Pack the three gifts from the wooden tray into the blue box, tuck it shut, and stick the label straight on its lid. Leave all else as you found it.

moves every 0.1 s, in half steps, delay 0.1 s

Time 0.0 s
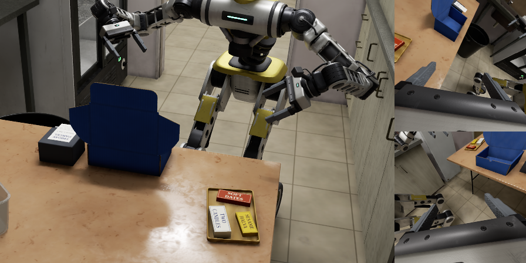C529 R453672700558553438426502432110e455673791 L563671606420558517501474596110e647666650

hold
B505500495
B518500483
B534499468
R499502498 L496502498 B545498456
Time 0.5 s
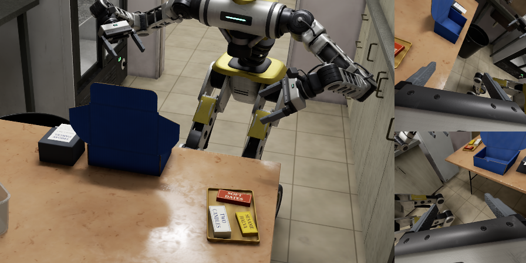C529 R450672700556553436424502435110e455673790 L556671602421558519505474596110e644666645

B550498451
R498500501 B548498454
B538499463
B523499477
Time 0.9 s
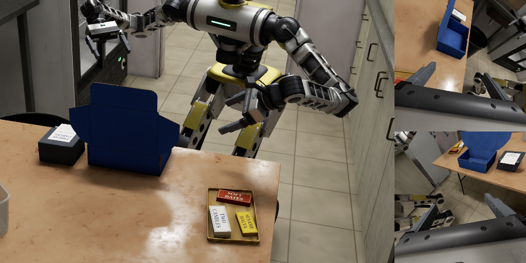C529 R436672696547553429416502446110e454673785 L527671584425558531518474595110e621666616

hold
R503500500 L503498500
hold
hold
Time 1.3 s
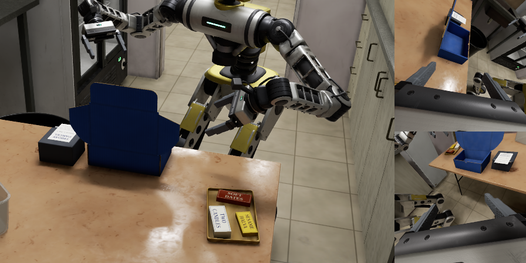C529 R434672696545553428414502448110e453673784 L522671582425558533521474594110e613666608

R499500498 L500502500
hold
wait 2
L507508490496500498460
L517520476494500495460
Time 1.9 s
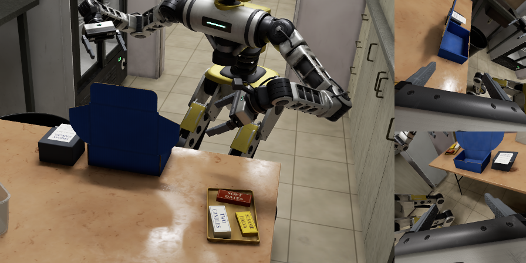C529 R434672696545553428414502449110e453673784 L522671582425558533521474594110e614666608

L529534458490502493460
L537544442486502490484
L545552432482502488500
L548556426481502487500
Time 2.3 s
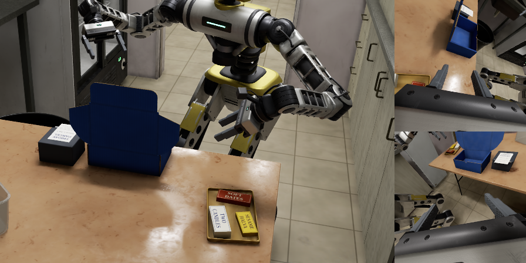C529 R434672696545553428414502449110e453673784 L528678573429564529520480596055e614665608

L549558424481502487500
L547558425480502485500
L546554430482500486500
L541548437484500487500
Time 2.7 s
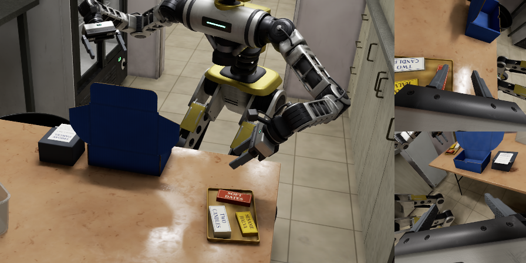C529 R434672696545553428414502449110e453673784 L539691557437575520521492597055e611664606

L530536452486502490500
L520522469491500494500
L511512485
L504504495499500498500
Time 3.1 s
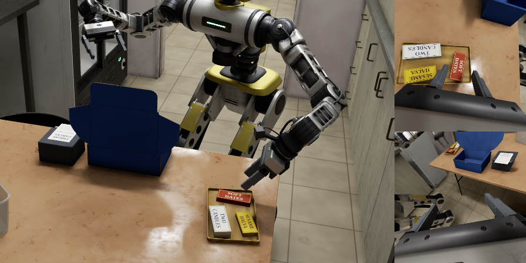C529 R434672696545553428414502449110e453673784 L546699546442580513521499598055e608663604

hold
hold
L490514503500500500497
L477530506
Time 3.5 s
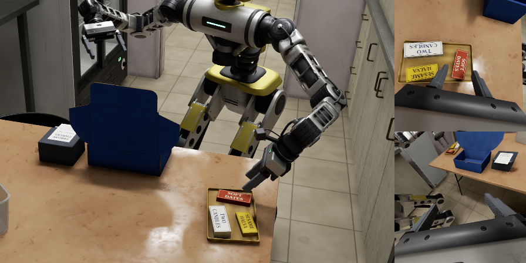C529 R434672696545553428414502449110e453673784 L547699545443581513521500598055e608663604

L465546510
L461554511
L467548509
L477532506498498501500
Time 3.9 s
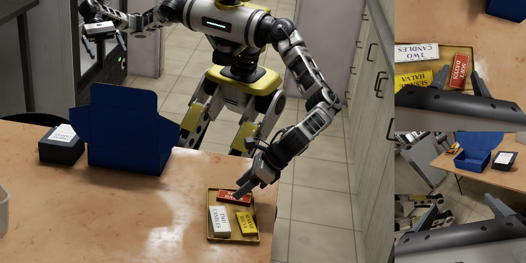C529 R434672696545553428414502449110e453673784 L540708547443581513521500598052e605667604

L490516503
L497504500500500500500
hold
L500500500
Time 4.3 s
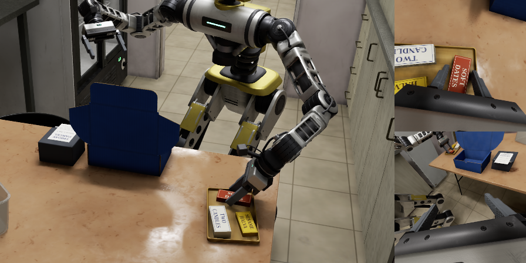C529 R434672696545553428414502449110e453673784 L537713548442581512521500598052e603669605

hold
hold
L500500500500500500497
hold
L500500500500500500497
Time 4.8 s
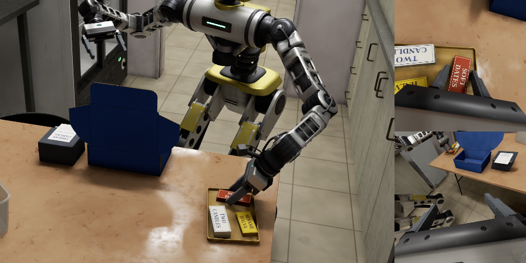C529 R434672696545553428414502449110e453673784 L537713548442581512521500598049e603669605

hold
L500500500500500500497
hold
L500500500500500500497
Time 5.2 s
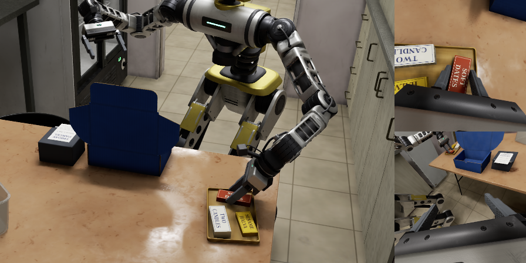C529 R434672696545553428414502449110e453673784 L537713548442581512521500598043e603669605

hold
L500500500500500500497
hold
L500492500
L500476500
L498452501
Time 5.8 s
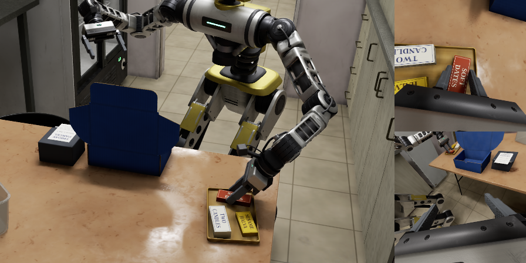C529 R434672696545553428414502449110e453673784 L537712548442581512521500598039e603669605

L496428505500498500500
L485420520502490499500
L466432546502478499500
L453456565502470496500e530506515
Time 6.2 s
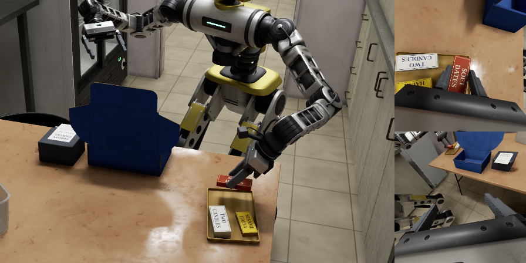C529 R434672696545553428414502449110e453673784 L535698550442581510517500598039e606665604

L446480575504466495500
L441492579505462497500
L440496582503462498500
L439498583505462497500
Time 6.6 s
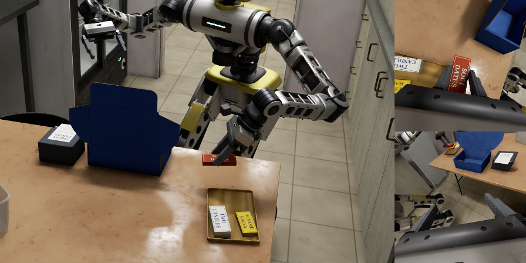C529 R434672696545553428414502449110e453673784 L524692565444583497492498600039e611667607

L439498580505462497500
L437496577504460495500
L432496570504460495500
L426496558505458497500
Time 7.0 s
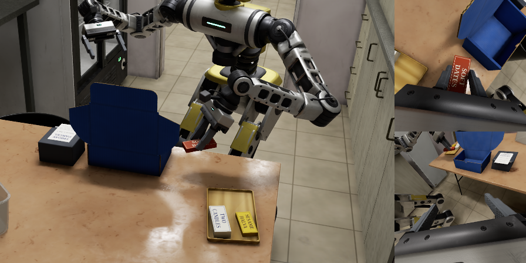C529 R434672696545553428414502449110e453673784 L510692583450585484463497593039e603671606

L422498546505458497500
L418498536504458495500
L413496525504456495500e377488499
L409496513504456495500e384458492
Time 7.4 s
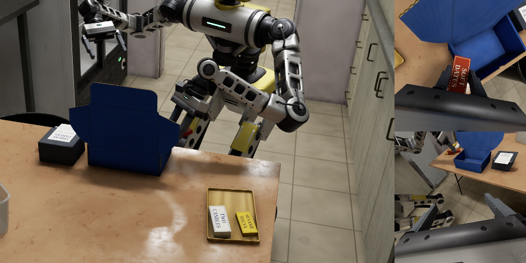C529 R434672696545553428414502449110e453673784 L493691593460587472436496577039e579676604

L407498504504458495500e389438493
L407498500504458495500e391430502
L404496497505458497500e390428517
L406496496505460497500e389440537
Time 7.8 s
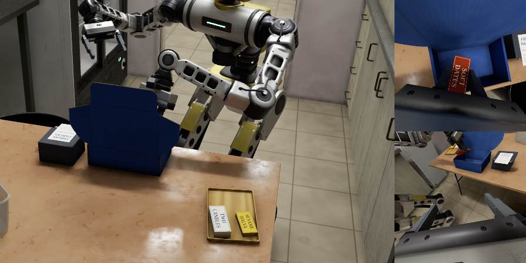C529 R434672696545553428414502449110e453673784 L472691595475589463415498552039e554664603

L412496496505462497500
L427498500503468498500
L447500501502476499500e434460549
L470502499502486499500e460468531
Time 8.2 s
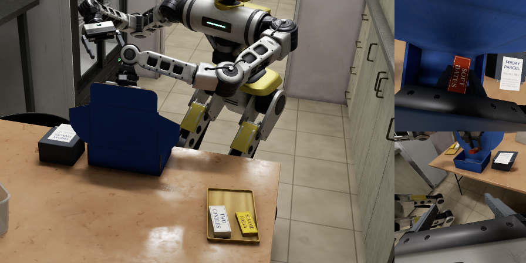C529 R434672696545553428414502449110e453673784 L453690594489591460403500526039e530653614

L489500498e486488512
Le497496500
L500500500501500502500
hold
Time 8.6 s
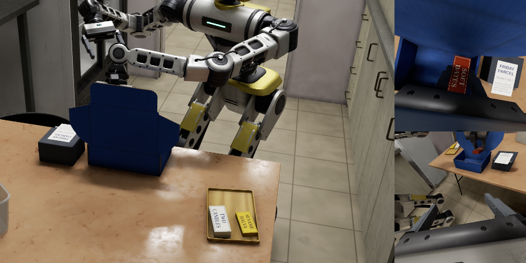C529 R434672696545553428414502448110e453673784 L449690594492591460402500519039e525648618

hold
L500516500
L500536500
L500560500
